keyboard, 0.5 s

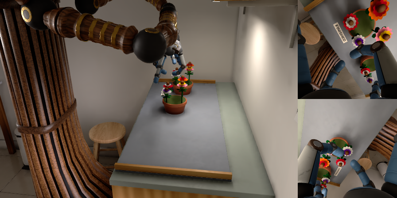R 88 419 1229, 2 100 0, -88 1 48, 30, tips 0 -25 163, 145 0 158, 0 25 163, -145 0 158. L 107 428 1563, 0 100 0, 99 0 16, 25, tips 0 22 162, 144 0 159, 0 -22 163, -144 0 160. Base. Camera 1511, -1 41 91, 100 3 0

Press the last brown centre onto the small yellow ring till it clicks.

R> a83 r5 s57 q1
